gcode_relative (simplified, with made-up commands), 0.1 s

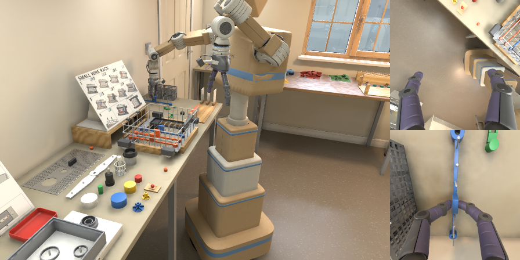R 343 -595 50, 0 0 -100, 65 76 0, 5, tips 0 -11 145, 0 10 146. L 370 421 397, 0 0 -100, 0 -100 0, 126, tips 0 75 146, 0 -74 147. Base. Camera 837 1294 725, -36 -83 -43, -92 38 3

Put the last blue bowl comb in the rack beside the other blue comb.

T1 G91 G1 X-1.7 Y11.8 Z12.8 A0.0 B0.0 C0.0 S0.0
T2 G91 G1 X0.2 Y-0.4 Z0.1
